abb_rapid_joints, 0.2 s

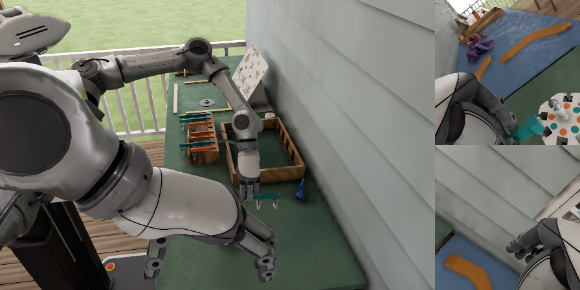R joints 5 97 44 113 99 -99 29, 444 -532 546, 0 0 -100, 100 0 0, 104, tips 9 -10 133, 25 112 135, 7 113 135, -11 113 131. L joints 89 37 -104 85 -40 30 119, 576 -73 154, -1 -7 -100, 3 100 -7, 1, tips 17 -43 134, 26 -60 135, 7 -60 135, -11 -47 60. Torso joints 772. Base. Camera 451 -730 852, 6 80 -59, 99 -10 -4
T_ROB_R: MoveAbsJ [5.3,96.7,43.8,112.6,99.0,-98.9,28.7], vmax, fine, tool0;
T_ROB_R: g_MoveTo 103.7;
T_ROB_R: Set_thumb [8.8,-10.0,133.1];
T_ROB_R: Set_index [24.9,112.2,134.9];
T_ROB_R: Set_middle [6.5,112.7,135.3];
T_ROB_R: Set_ring [-11.4,113.1,131.4];
T_ROB_L: MoveAbsJ [88.7,36.9,-104.0,84.6,-40.0,29.8,119.3], vmax, fine, tool0;
T_ROB_L: g_MoveTo 1.3;
T_ROB_L: Set_thumb [17.3,-42.7,133.8];
T_ROB_L: Set_index [26.1,-60.0,134.9];
T_ROB_L: Set_middle [6.9,-60.4,134.6];
T_ROB_L: Set_ring [-11.2,-46.6,60.2];
Set_torso [771.8];
Set_base [0.0,0.0,0.0];

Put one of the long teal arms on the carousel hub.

T_ROB_R: MoveAbsJ [5.3,96.5,43.9,112.5,98.9,-99.0,28.5], vmax, fine, tool0;
T_ROB_L: MoveAbsJ [87.7,36.4,-104.2,84.3,-40.4,28.7,118.7], vmax, fine, tool0;
T_ROB_L: g_MoveTo 0.0;
T_ROB_L: Set_thumb [18.5,-56.4,129.1];
T_ROB_L: Set_index [24.2,-53.9,132.6];
T_ROB_L: Set_middle [6.4,-54.6,131.8];
T_ROB_L: Set_ring [-11.1,-45.7,60.8];
Set_base [-0.1,-0.1,0.0];
